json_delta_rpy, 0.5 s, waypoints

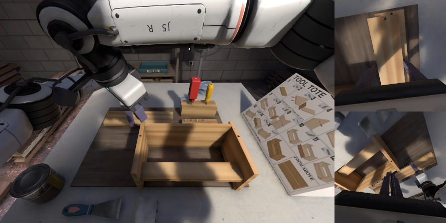R 427 80 257, 28 -15 -95, 69 72 9, 6. L 631 177 40, 0 0 -100, 100 0 0, 90. Base. Head 0 43. Camera 153 0 530, 73 0 -68, 0 -100 0

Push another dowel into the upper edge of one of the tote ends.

{"right": {"position": {"x": -4.9, "y": 14.1, "z": -47.4}, "rotation": {"roll": -3.5, "pitch": 3.2, "yaw": 13.1}, "grip": 0.00}, "left": {"position": {"x": -0.1, "y": -0.2, "z": -0.2}, "rotation": {"roll": -0.2, "pitch": -0.1, "yaw": -0.2}, "grip": 0.62}, "base": {"forward": 0.1, "left": 0.0, "turn_left": 0.0}, "head": {"pan": 0.1, "tilt": 0.0}}
